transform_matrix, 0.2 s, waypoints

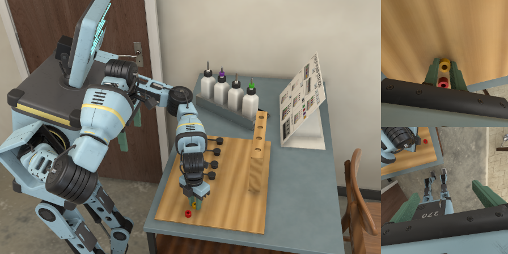R 318 -181 433, 0 0 -100, 0 -100 0, 110. L 473 -52 23, 1 -1 -100, 86 -52 1, 23. Base. Camera 724 -1072 1172, -19 78 -60, 98 22 -4
right matrix: 1.000 -0.001 -0.003 0.318 -0.001 -1.000 -0.002 -0.181 -0.003 0.002 -1.000 0.433; gripper: 0.110
left matrix: 0.517 0.856 0.005 0.473 0.856 -0.517 -0.009 -0.052 -0.005 0.009 -1.000 0.023; gripper: 0.023
base: 0.000 0.000 0.000

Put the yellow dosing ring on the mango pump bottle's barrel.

right matrix: 1.000 0.000 -0.001 0.317 0.000 -1.000 0.000 -0.181 -0.001 0.000 -1.000 0.433
left matrix: 0.513 0.859 0.006 0.474 0.859 -0.513 0.001 -0.050 0.004 0.005 -1.000 0.040; gripper: 0.018
